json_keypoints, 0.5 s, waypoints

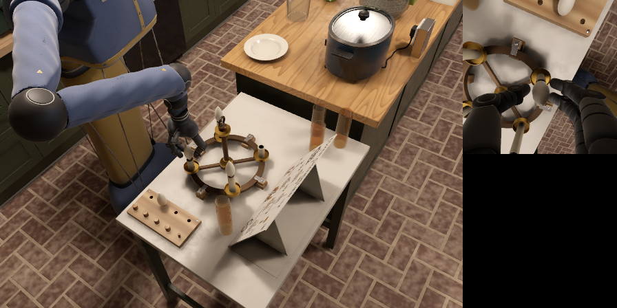R 528 -254 128, 1 0 -100, -99 -16 -1, 35, tips 0 -30 177, 15 28 178, -15 28 178. Base. Camera 1180 -1000 1255, -34 54 -77, 88 46 -7
{"arm": {"points": [526.4, -254.1, 248.1, 554.9, -249.7, 128.4, 500.5, -258.7, 127.8], "thumb": [0.0, -29.7, 177.0], "index": [15.2, 27.8, 178.0], "middle": [-15.2, 28.2, 178.3]}, "base": [0.0, 0.0, 0.000]}

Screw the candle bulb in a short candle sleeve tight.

{"arm": {"points": [526.7, -252.6, 248.1, 539.3, -227.8, 128.3, 516.7, -277.6, 128.0], "thumb": [0.0, -29.4, 177.0], "index": [15.2, 27.5, 177.9], "middle": [-15.2, 28.3, 178.3]}}
